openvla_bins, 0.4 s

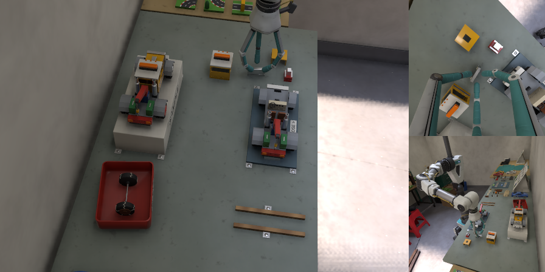R 148 -196 1395, -4 61 79, 1 79 -61, 27, tips 0 -20 199, 17 10 200, -17 10 199. Camera 1016, 3 -61 -79

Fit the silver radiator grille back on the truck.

128 135 136 128 128 128 41 128 128 128 128 128 128 128 128 128
